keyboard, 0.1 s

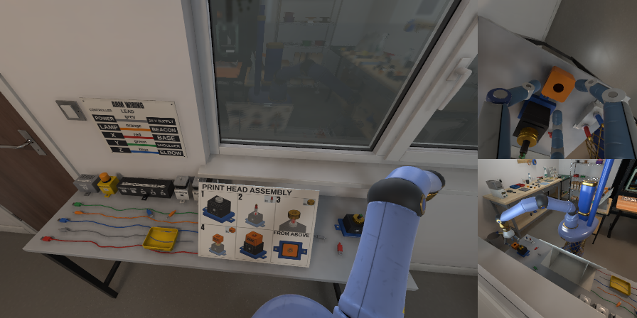R 596 691 405, 0 100 0, -12 1 -99, 63, tips 0 -39 147, 35 20 147, -35 20 147. Base. Camera 766, 0 65 76, 100 0 0

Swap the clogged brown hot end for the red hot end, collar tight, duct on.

> a5 r18 w1 e3 x19 thumb 0 2 -2 index -4 -2 -3 middle 5 -3 -3
